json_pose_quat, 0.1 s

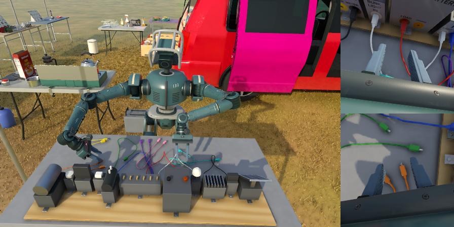R 507 -358 88, -20 62 -76, 95 31 0, 47. L 523 100 114, 65 0 -76, 0 -100 0, 42. Base. Camera 1352 29 894, -85 0 -52, -1 100 2
{"right": {"position": [0.507, -0.358, 0.088], "rotation": [0.279, -0.552, -0.759, -0.203], "gripper": 0.047}, "left": {"position": [0.523, 0.100, 0.114], "rotation": [0.002, -0.938, -0.001, -0.348], "gripper": 0.042}, "base": [0.000, 0.000, 0.000]}

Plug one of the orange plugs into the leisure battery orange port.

{"right": {"position": [0.510, -0.359, 0.071], "rotation": [0.280, -0.548, -0.761, -0.203], "gripper": 0.028}}
